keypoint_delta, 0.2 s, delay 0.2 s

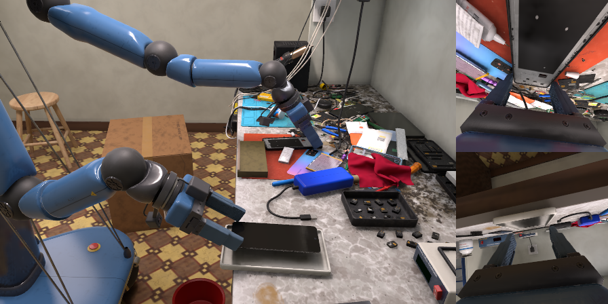R 13 427 517, 86 50 -8, 9 0 100, 69. L 242 451 942, 56 83 2, -10 4 99, 75. Camera 474, 0 47 88, 100 0 0

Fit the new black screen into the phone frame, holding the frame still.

R505479573506498522497498495 L500501500501500495500500504
